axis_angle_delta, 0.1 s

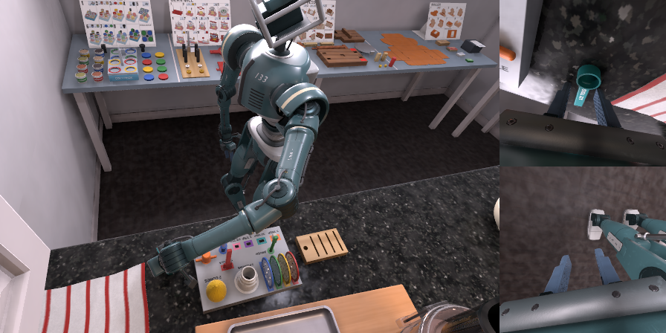R 3 -334 478, -8 26 -96, -21 94 28, 40. L 558 367 931, 7 -42 -90, 99 16 0, 39. Base. Camera 584 772 1814, -37 -55 -74, -89 44 12

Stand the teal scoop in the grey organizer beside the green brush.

left position: 0.0 0.1 0.0
base: 0.0 0.0 0.0
